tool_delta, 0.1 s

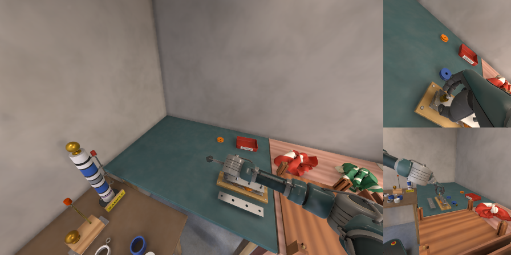R 190 607 429, -1 100 0, 40 1 92, 31, tips 15 23 125, 24 70 125, 6 70 125, -10 40 66, -22 39 60. Base. Camera 1453, 0 57 82, 100 0 0

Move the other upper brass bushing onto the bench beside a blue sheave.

R499500501500500500491t500506500i500495500m500495500r500500500l500500500 B500500500
